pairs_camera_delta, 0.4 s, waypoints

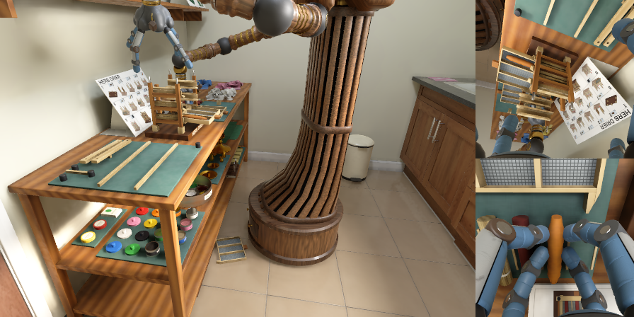R -319 -285 1641, 0 90 44, -82 25 -52, 27, tips 0 -22 178, 25 2 179, 2 24 178, -22 -2 177. L -287 -359 1006, -7 76 65, -54 52 -66, 180, tips 0 100 179, 146 0 157, 0 -99 179, -145 0 158. Base. Camera 1302, 0 -90 -44

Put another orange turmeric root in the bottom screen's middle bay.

R: position x=+30 y=-51 z=-37 rotation rx=+0.2 ry=-0.1 rz=+0.7 grip=-15 thumb thumb_x=+0 thumb_y=+3 thumb_z=-1 index index_x=-8 index_y=-5 index_z=-4 middle middle_x=-4 middle_y=-7 middle_z=-4 ring ring_x=+6 ring_y=+5 ring_z=-3 | L: position x=+1 y=+0 z=+0 grip=+1 thumb thumb_x=+0 thumb_y=+0 thumb_z=+0 index index_x=+0 index_y=+0 index_z=+0 middle middle_x=+0 middle_y=+0 middle_z=+0 ring ring_x=+0 ring_y=+0 ring_z=+0 | base forward=+0 left=+0 turn_left=+0.0
